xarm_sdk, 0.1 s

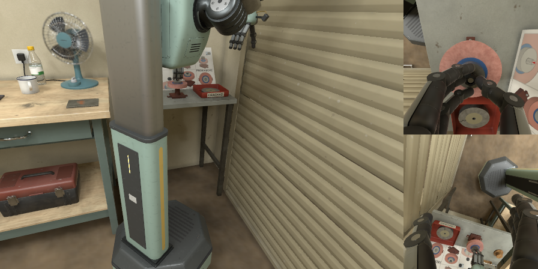R 384 -176 1216, -1 0 -100, -99 16 1, 126, tips 0 -75 145, 23 74 147, 0 74 147, -23 74 147. L 459 280 975, -1 1 -100, 63 77 0, 15, tips 0 17 145, 23 -3 145, 0 -16 147, -23 0 144. Base. Camera -644 -625 1326, 75 47 -46, 56 -83 6
right.set_servo_cartesian([383.6, -175.6, 1215.9, 179.2, -0.1, -99.5])
right.set_gripper_position(850)
right.move_thumb(0.0, -75.3, 145.1)
right.move_index(23.0, 73.6, 146.7)
right.move_middle(0.0, 73.6, 146.7)
right.move_ring(-23.0, 73.7, 146.7)
left.set_servo_cartesian([459.0, 279.9, 974.7, 179.9, -0.7, 140.6])
left.set_gripper_position(98)
left.move_thumb(0.0, 16.6, 144.6)
left.move_index(23.0, -3.0, 145.2)
left.move_middle(0.0, -15.7, 146.7)
left.move_ring(-23.0, 0.1, 144.5)
base.move(0.0, 0.0, 0.0)

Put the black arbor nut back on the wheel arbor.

right.set_servo_cartesian([383.8, -175.6, 1215.8, 179.2, 0.0, -99.5])
right.move_ring(-23.0, 73.6, 146.8)
left.set_servo_cartesian([460.1, 280.3, 974.3, 180.5, -0.5, 112.1])
left.set_gripper_position(0)
left.move_thumb(0.0, 10.4, 142.5)
left.move_index(23.0, -2.9, 145.2)
left.move_middle(0.0, -8.6, 144.4)
left.move_ring(-23.0, 0.2, 144.4)
base.move(0.2, 0.0, 0.0)
